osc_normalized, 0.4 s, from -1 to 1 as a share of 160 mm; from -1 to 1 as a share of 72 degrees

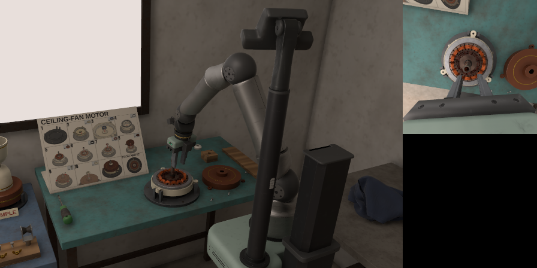R 488 139 949, 13 3 -99, 26 -97 0, 35. Camera -845 798 1748, 79 -45 -41, -47 -88 6

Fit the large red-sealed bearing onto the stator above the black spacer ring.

[-0.139, -0.430, 0.159, -0.002, 0.018, 0.000, 0.32]
